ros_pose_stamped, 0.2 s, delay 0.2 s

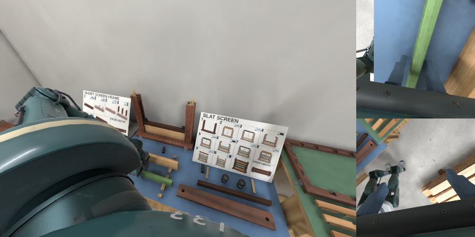R 349 -443 545, 0 0 -100, 0 -100 0, 110. L 208 407 35, -1 0 -100, 91 41 -1, 34. Base. Head 42 38. Camera 94 58 647, 59 53 -61, 67 -75 0
right_pose: {position: {x: 0.3488, y: -0.4433, z: 0.5445}, orientation: {x: -1.000, y: 0.000, z: 0.000, w: 0.000}}
right_gripper: {position: 0.1100}
left_pose: {position: {x: 0.2079, y: 0.4071, z: 0.0345}, orientation: {x: -0.545, y: -0.838, z: 0.002, w: 0.003}}
left_gripper: {position: 0.0340}
base: {forward: 0.0000, left: 0.0000, turn_left: 0.000}
head: {pan: 0.728, tilt: 0.660}

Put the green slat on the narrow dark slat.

right_pose: {position: {x: 0.3487, y: -0.4434, z: 0.5445}, orientation: {x: -1.000, y: 0.000, z: 0.000, w: 0.000}}
left_pose: {position: {x: 0.2078, y: 0.4072, z: 0.0321}, orientation: {x: -0.545, y: -0.838, z: 0.002, w: 0.002}}
left_gripper: {position: 0.0000}
base: {forward: -0.0001, left: 0.0001, turn_left: 0.000}
head: {pan: 0.726, tilt: 0.660}
